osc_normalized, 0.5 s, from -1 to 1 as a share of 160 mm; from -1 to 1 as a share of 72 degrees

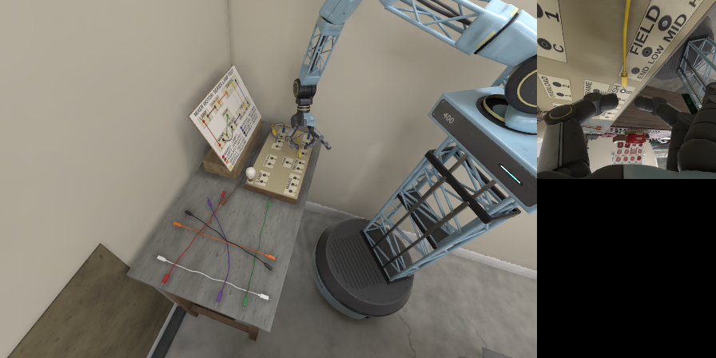R 397 -430 898, 5 44 -90, -97 24 7, 24, tips 0 -25 158, 30 124 157, 0 22 160, -30 125 157. Base. Camera 820 333 1732, -20 -58 -79, -96 26 6

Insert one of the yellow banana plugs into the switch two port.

[0.000, -0.004, -0.052, 0.000, 0.000, 0.000, 0.70, 0.000, 0.000, 0.000, 0.000, 0.000, 0.000, 0.000, 0.000, 0.000, 0.000, 0.000, 0.000, 0.000, 0.000, 0.000]
